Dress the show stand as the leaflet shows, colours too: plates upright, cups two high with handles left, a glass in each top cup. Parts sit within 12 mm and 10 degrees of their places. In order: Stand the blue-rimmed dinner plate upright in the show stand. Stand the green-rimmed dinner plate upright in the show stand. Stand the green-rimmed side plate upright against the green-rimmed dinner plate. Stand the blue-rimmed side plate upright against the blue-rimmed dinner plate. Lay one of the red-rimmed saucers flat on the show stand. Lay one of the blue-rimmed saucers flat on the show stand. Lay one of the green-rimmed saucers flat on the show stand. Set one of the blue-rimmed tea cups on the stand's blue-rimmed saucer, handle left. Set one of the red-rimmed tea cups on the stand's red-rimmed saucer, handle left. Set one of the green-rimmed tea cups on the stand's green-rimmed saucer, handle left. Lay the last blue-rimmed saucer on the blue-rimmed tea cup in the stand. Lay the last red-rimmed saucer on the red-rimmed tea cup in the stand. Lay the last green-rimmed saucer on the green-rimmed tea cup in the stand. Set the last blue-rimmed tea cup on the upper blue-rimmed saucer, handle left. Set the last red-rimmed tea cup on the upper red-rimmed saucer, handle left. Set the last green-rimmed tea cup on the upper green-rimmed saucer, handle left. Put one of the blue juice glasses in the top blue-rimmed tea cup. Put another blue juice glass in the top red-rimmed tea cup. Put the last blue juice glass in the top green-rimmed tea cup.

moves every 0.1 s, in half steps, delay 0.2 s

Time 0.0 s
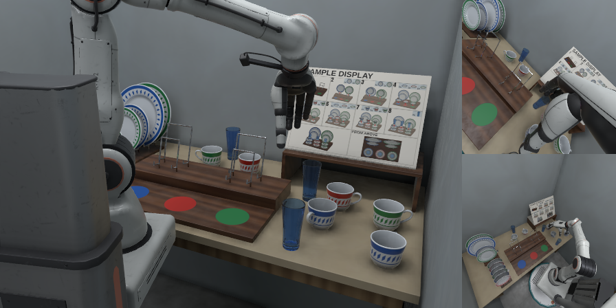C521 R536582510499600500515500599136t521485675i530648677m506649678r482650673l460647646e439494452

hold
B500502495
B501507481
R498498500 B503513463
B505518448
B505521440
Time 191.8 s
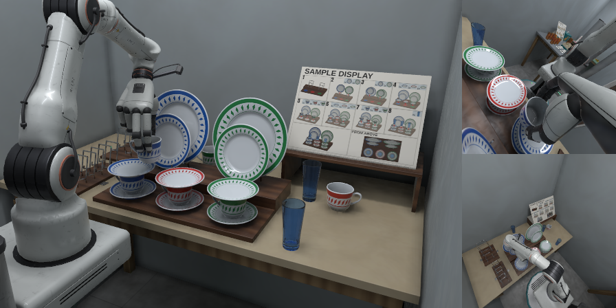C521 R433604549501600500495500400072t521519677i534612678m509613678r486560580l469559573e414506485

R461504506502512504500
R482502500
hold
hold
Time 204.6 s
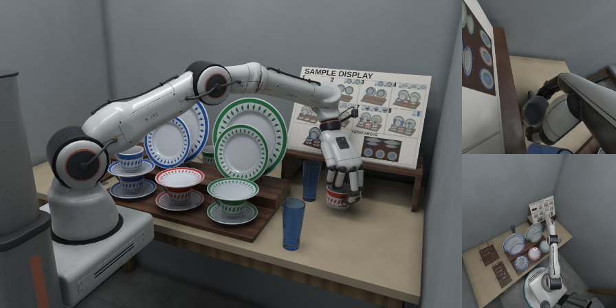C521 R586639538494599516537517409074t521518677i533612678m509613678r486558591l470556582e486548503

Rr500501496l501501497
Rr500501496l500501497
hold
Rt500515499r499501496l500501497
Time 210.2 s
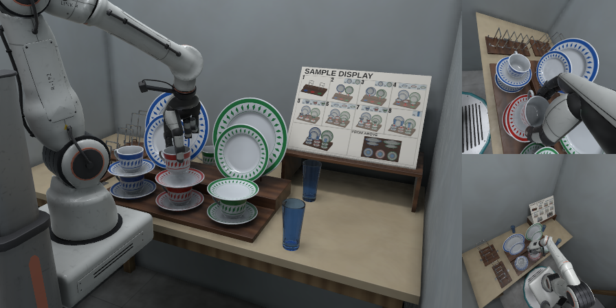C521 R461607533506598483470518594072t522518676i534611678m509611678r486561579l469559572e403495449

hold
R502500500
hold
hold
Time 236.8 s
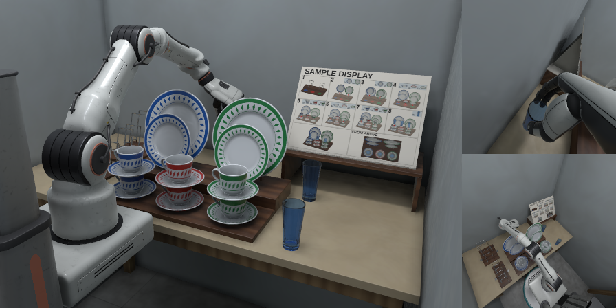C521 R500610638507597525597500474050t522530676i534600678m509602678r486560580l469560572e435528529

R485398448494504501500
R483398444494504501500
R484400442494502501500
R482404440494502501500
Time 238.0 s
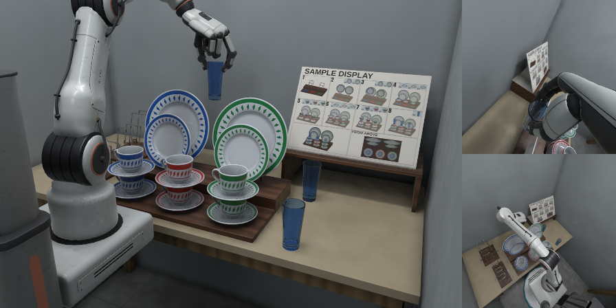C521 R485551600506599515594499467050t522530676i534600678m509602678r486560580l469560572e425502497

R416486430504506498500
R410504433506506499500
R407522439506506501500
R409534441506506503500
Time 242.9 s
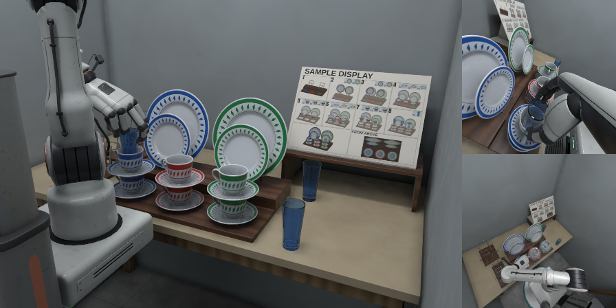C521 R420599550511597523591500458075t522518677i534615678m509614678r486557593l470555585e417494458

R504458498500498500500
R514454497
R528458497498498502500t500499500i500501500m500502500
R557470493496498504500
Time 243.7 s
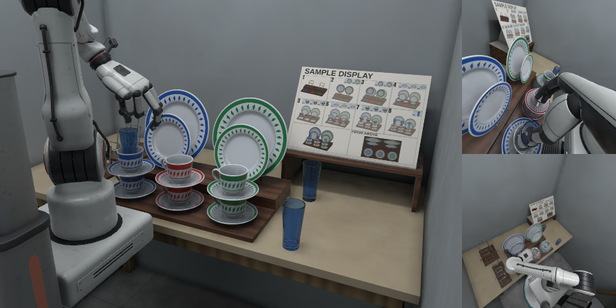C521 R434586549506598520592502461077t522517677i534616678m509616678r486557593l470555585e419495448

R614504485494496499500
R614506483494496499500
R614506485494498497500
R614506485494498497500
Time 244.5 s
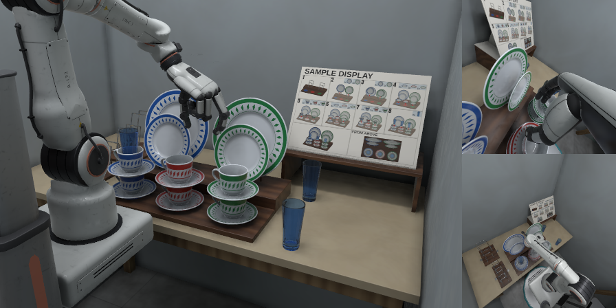C521 R482589543500599511594504466078t522517677i534616678m509616678r486557593l470555585e411495449

R612510483496498498500
R614512483496496498500
R614514483496496498500
R614516485498496498500
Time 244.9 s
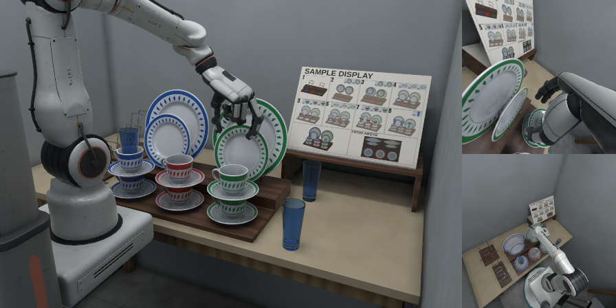C521 R506591539498600508595505469078t522517677i534616678m509616678r486557593l470555585e414494459

R612516489498496496500
R609520493498496496500
R609524497498498496500
R608528504498498496500
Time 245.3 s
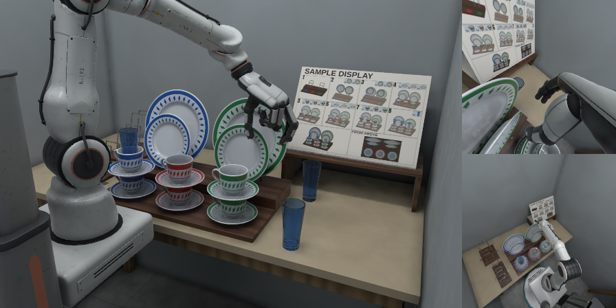C521 R531594536497600506596505473078t522517677i534616678m509616678r486557593l470555585e425495470

R605534514498496496500
R598542528496496496500
R584550542
R561554554497500494500
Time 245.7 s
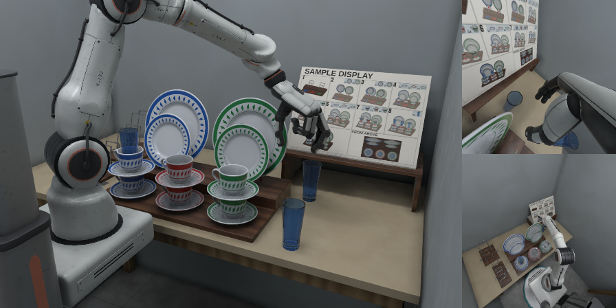C521 R553601538496600504597505475078t522517677i534616678m509616678r486557593l470555585e441499479

R539554558497500494500
R517540548
R505526533500500496500
R498512516500500496500
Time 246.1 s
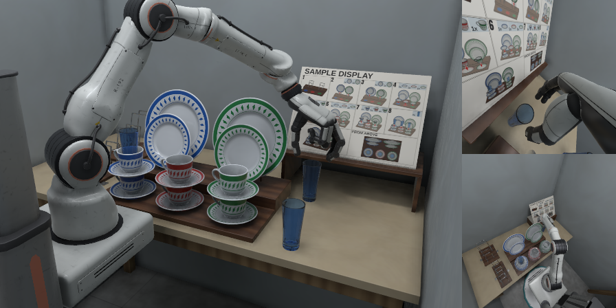C521 R566612548498600500597502476078t522517677i534616678m509616678r486557593l470555585e455509491

hold
R498498502
hold
hold
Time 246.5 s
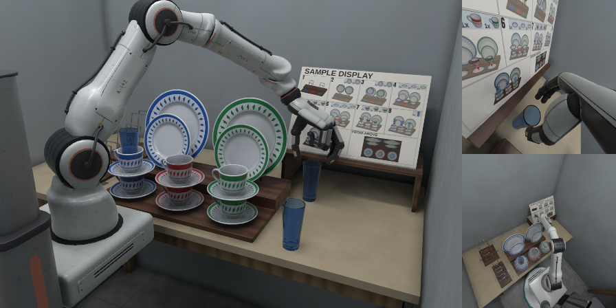C521 R566615551499600500597501476078t522517677i534616678m509616678r486557593l470555585e458511494

hold
R496498500
R494498499
hold
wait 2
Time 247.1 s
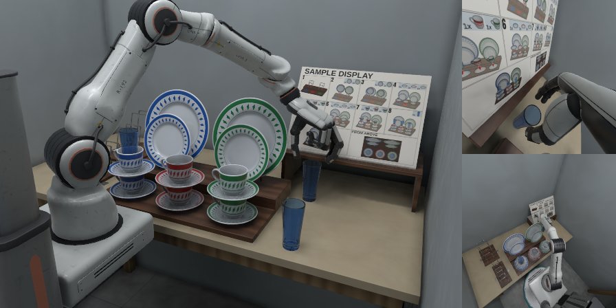C521 R565615552499600500597501476078t522517677i534616678m509616678r486557593l470555585e457511494

R496504498
R496512498
R496522500500502498500
R496528500
R496530500
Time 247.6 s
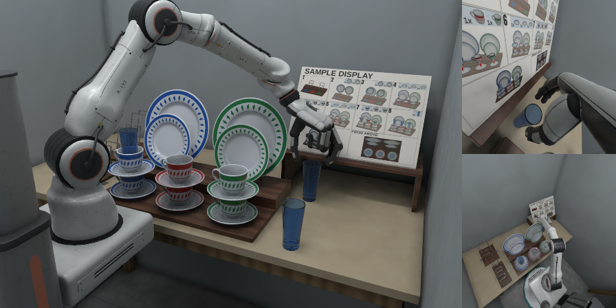C521 R565617551500600500597500476078t522517677i534616678m509616678r486557593l470555585e457511494

R498528500t500503500i500497500m500497500
R498520498t500509500i500492500m500491500
R498510498t500512500i500488500m500487500
Rt500511500i500487500m500487500
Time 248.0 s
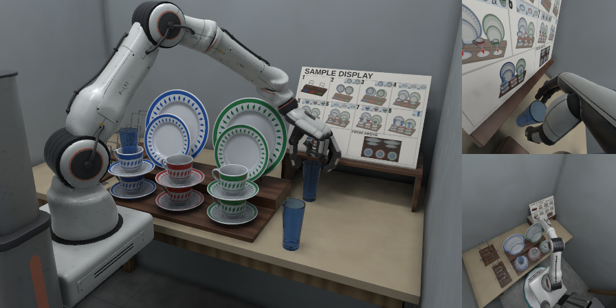C521 R565623552500600500597500475074t522519677i534614678m509614678r486557593l470555585e459513496

Rt500510500i500494500m500494500
Rt499502500i500494500m500501500
Rt500502499i499497499m500497498l500500499
Rt501508498i499494498m500492497r499500496l501500496
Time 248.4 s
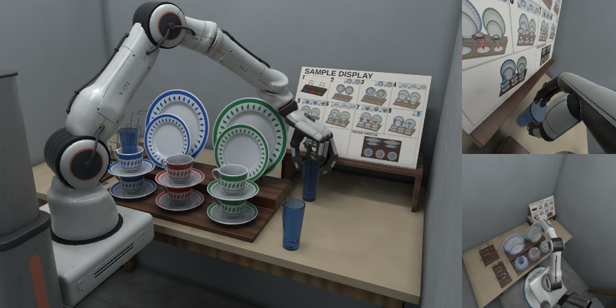C521 R565624552500600500597500475052t522530677i534602679m509603679r486557593l470555585e459513496

Rt502514497i499493498m499491497l501501496
Rm499493499r500500496l501501496
Rt501515498i499493499m500492499r500500496l501501496
Rr500501496
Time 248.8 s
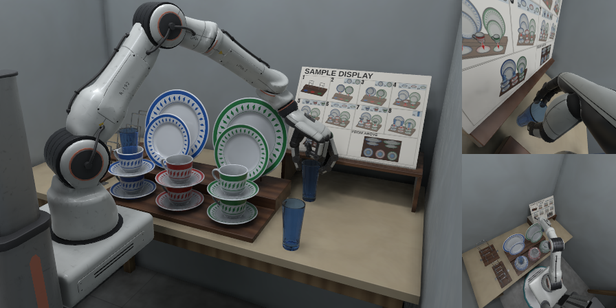C521 R565624552500600500597500475050t522529676i534600678m509601677r486557590l470556581e459513496

Rr500501496l500501497
Rr500501496l500501497
hold
Rr500501497l500501497
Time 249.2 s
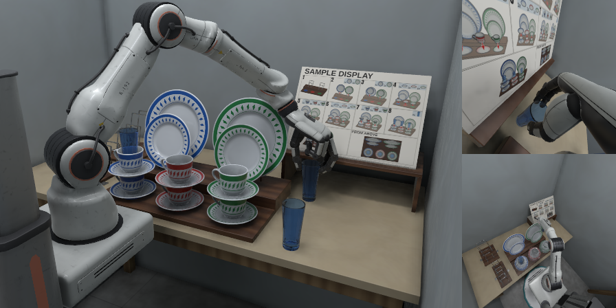C521 R565624552500600500597500475050t522530677i533600678m509601678r486558585l470557577e459513496

R498494498
R498486498r499502498l500501498
R497468488500498502500
R496448476502498502500
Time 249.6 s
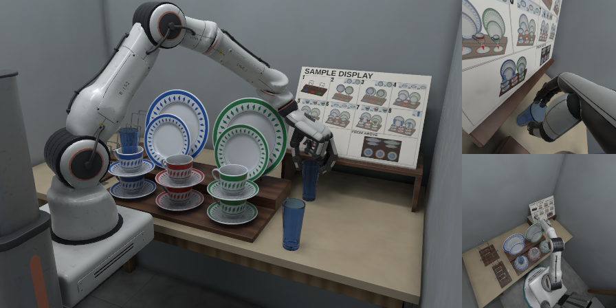C521 R565624552500600500597500475050t522529677i533600678m509601678r486559581l469558573e459513496

R488428457504498502500t500515497r500502499
R475420445502498502500
R455420443
R437426450496502502500
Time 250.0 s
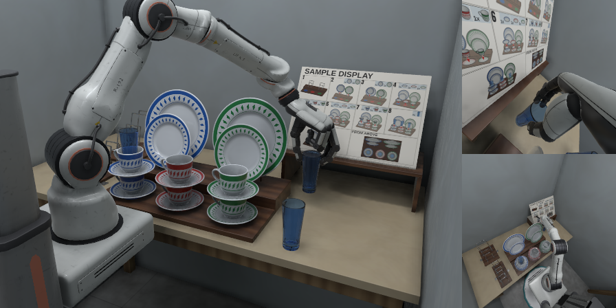C521 R563612545499600502597501476050t522530677i533600678m509601678r486561580l469559573e455509491

R420432456494504501500
R409438465492506499500
R402442472494508499500
R399444480494506499500
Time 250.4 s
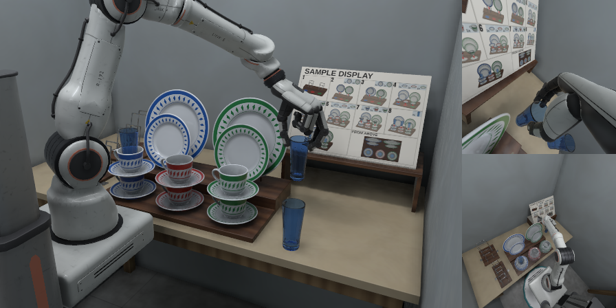C521 R549597535499600500597500475050t521530677i533600678m509601678r486561580l469559573e441499480

R397448488496504502500
R396454496500504504500
R395464506501504506500
R392470514501504506500
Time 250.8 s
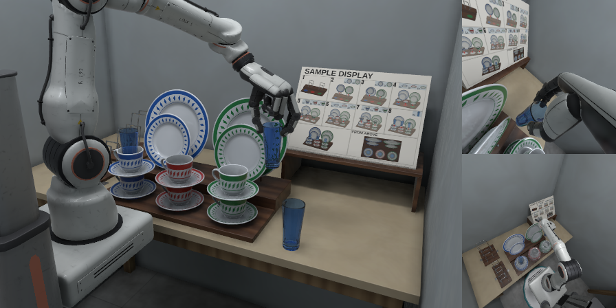C521 R528585531502600497596498471050t521530677i533600678m509601678r486561580l469559573e424494469

R390476517502506504500
R390482517504506502500
R386486511502506504500
R385486503500506504500
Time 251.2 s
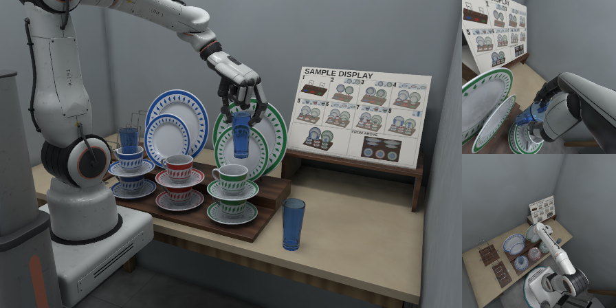C521 R505579534501600499594499467050t521530677i533600678m509601678r486561580l469559573e414494459

R388490497500506504500
R388494493499506506500
R392498492499506506500
R402502491500506504500
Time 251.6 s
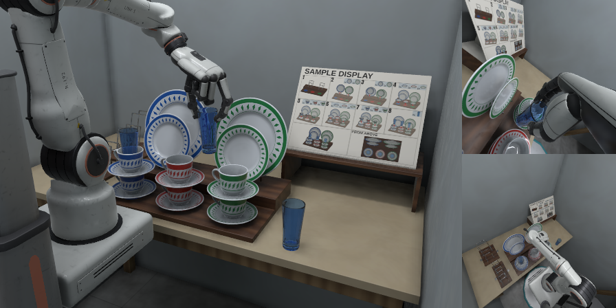C521 R481577534502600500593499463050t521530677i534600678m509601678r486561580l469559573e410495448

R428504493
R454504496500502504500
R480502498
hold
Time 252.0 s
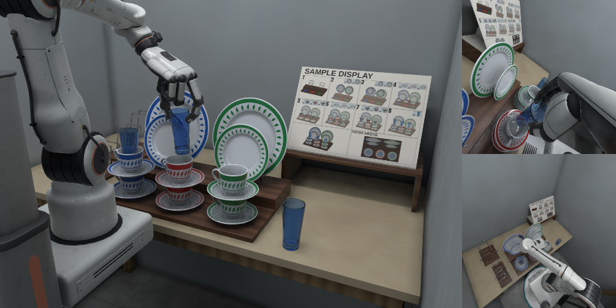C521 R463577532501600501591499460050t521530677i533600678m509601678r486561580l469559573e411496440

hold
hold
hold
R500500500
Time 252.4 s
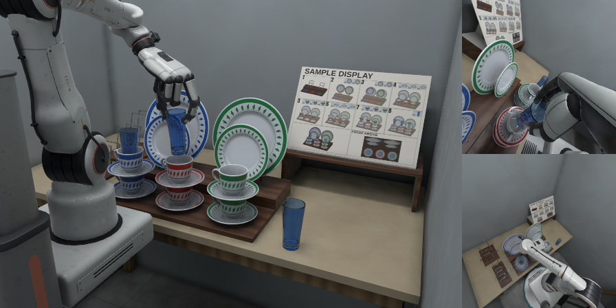C521 R461577532500600500591500459050t521530677i533600678m509601678r486561580l469559573e412496440

hold
R502500500
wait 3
R500506500
R500516500
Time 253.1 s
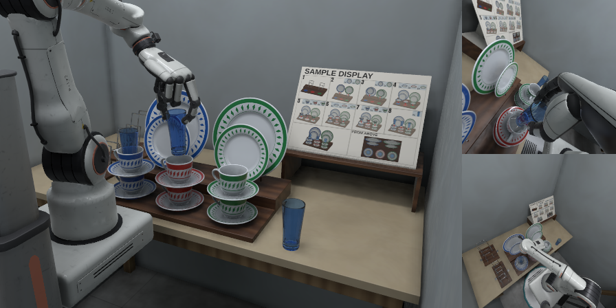C521 R461578532500600500591500459050t521530677i533600678m509601678r486561580l469559573e412496440

R500530498500502500500
R500540498
R500546500
R502548500
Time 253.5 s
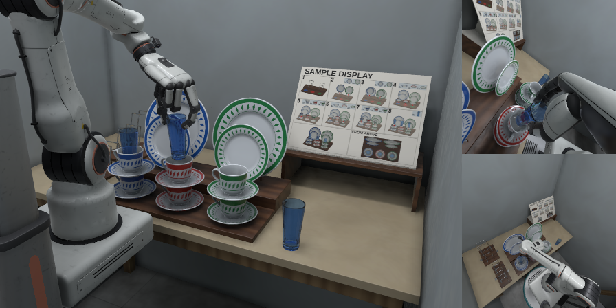C521 R461583532500600500591500458050t521530677i533600678m509601678r486561580l469559573e412496441

R502546500t502515497m499492497
R502542500500500500500
R500534500
R500526498t501511498i500495499m500494498
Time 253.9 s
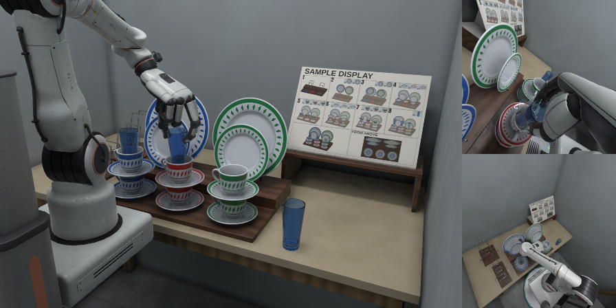C521 R461593532500600500591500458050t522530677i533600678m509601678r486561580l469559573e412495444

R500516498t500504500i500498500m500498500
R500506500t499500500i500501500m500501500
R500502498t500499500i500501500m500501500
R500502498t500498500i500502500m500502500
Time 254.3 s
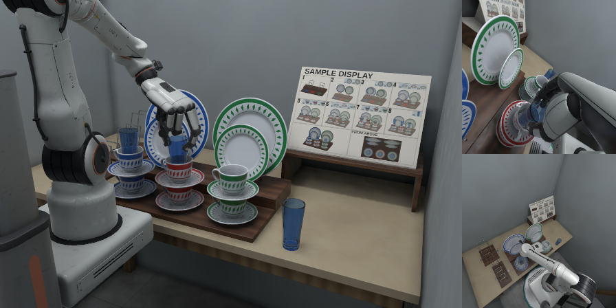C521 R461598532500600500591500458051t522529677i534600678m508601678r486561580l469559573e413495447

Rt500498500i500502500m500502500
Rt500495500i500507500m500507500r500499502l500499502
Rt500490500i500512500m500511500r500500505l501497504
Rt500492500r500497508l501498507
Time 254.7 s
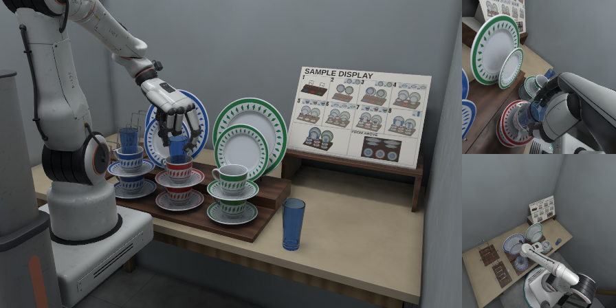C521 R461599532500600500591500458056t522527677i534603678m508604678r486561580l469559573e413495447

Rr500499504l501499505
Rr500496506
Rr500498505l500500502
Rl500500502
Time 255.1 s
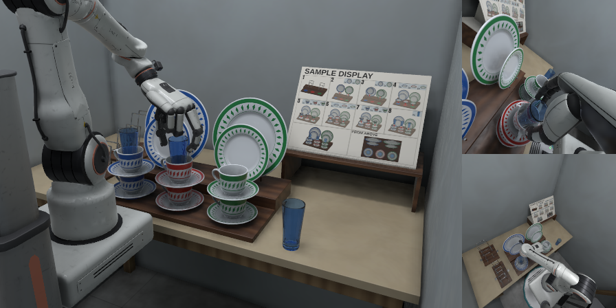C521 R461599532500600500591500458075t522518677i534614678m508614678r486559587l469556579e413495447

R500496500r500500503l500500502
R500490500r500501502l501500502
R500480500l501500502
R502466498r500500501l501500502
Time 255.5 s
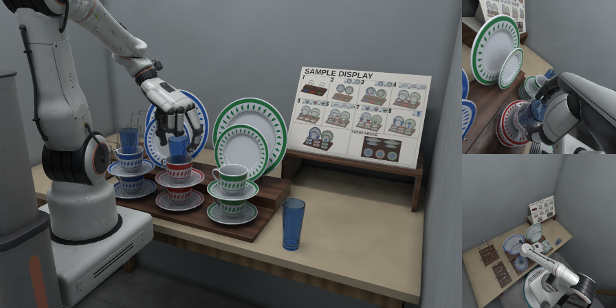C521 R461598532500600500591500458076t522518677i534615678m508614678r486557593l469556582e413495447

R506456497l500499502
R515454489
R532462481498504500500t500499500i500502500m500502500
R557476467498506500500
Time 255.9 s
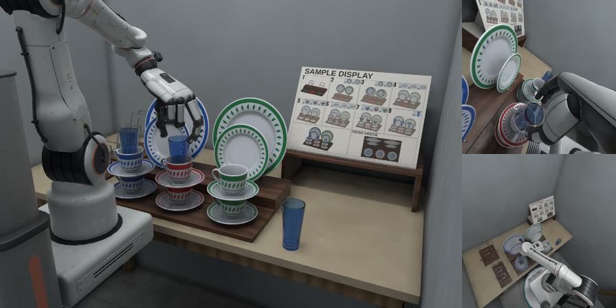C521 R462591532500600500591500458076t522518677i534615678m508614678r486557594l470556584e412495444

R577492455498506500500i500501500
R590504446498506498500
R596514443498506498500
R594522441498506498500
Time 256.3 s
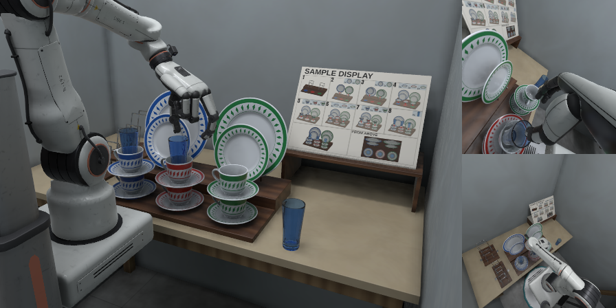C521 R475587524499600499589501455078t522517677i534616678m509616678r486557594l469555585e408496441

R592528441498506496500
R592534443499506494500
R592536443499506494500
R590536442498506496500
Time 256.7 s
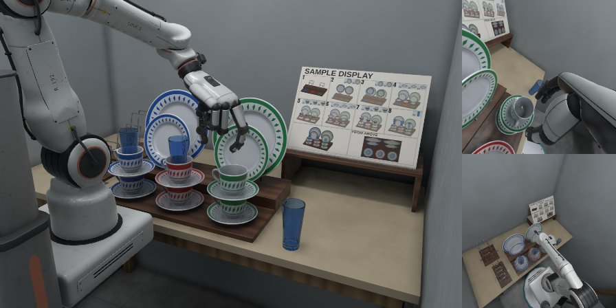C521 R496592512498600499587501452078t522517677i534616678m509616678r486557594l469555585e404496446

R588536440498506496500
R588538440499506494500
R588538440499506494500
R588540440
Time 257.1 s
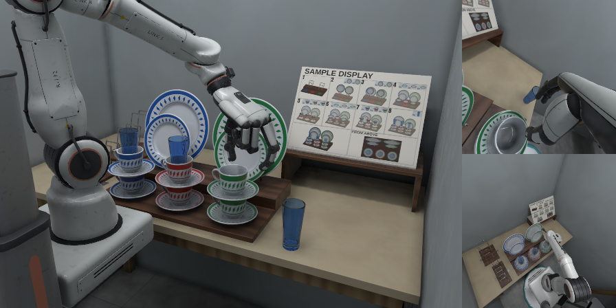C521 R515600499498600499585501448078t522517677i534616678m509616678r486557594l469555585e408494455

R584542442498504496500
R573544449500506496500
R560542458
R539532472
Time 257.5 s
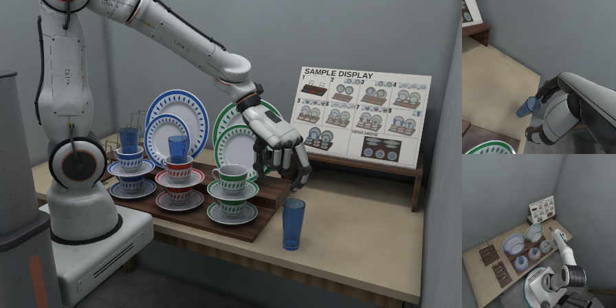C521 R534608487499600499584501445078t522517677i534616678m509616678r486557594l469555585e419494463

R522518484500502496500
R509508495
hold
hold
